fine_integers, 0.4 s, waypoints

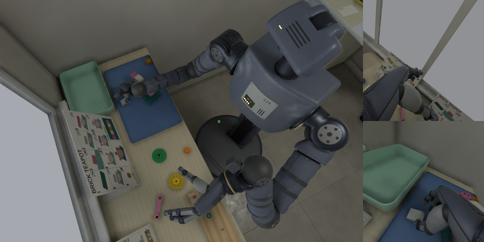R 439 -558 60, 32 -6 -95, -19 -98 0, 24, tips 15 19 124, 15 74 125, 6 43 73, -10 40 66, -22 39 59. L 551 50 542, 46 -75 -48, -84 -54 4, 96, tips 15 12 123, 21 -106 124, 4 -106 125, -13 -107 122, -28 -104 102. Base. Camera 558 85 1160, -23 -27 -93, -76 65 0
43876,-55781,6005,30512,-2897,5061,2448,1490,1925,12401,1531,7445,12530,587,4301,7350,-993,4038,6620,-2160,3882,5944,55125,5014,54204,20587,-10935,11940,9600,1505,1196,12310,2110,-10564,12424,396,-10618,12530,-1255,-10691,12154,-2815,-10438,10221,0,0,0

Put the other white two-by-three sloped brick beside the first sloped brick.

44623,-55914,2770,30807,-2937,3845,2429,1476,1935,12401,1544,7420,12531,581,4312,7372,-998,4057,6582,-2118,3932,5908,55177,4996,54177,20587,-10933,11935,9600,1503,1195,12310,2112,-10562,12425,394,-10616,12531,-1257,-10692,12153,-2816,-10437,10222,-4,-1,-1
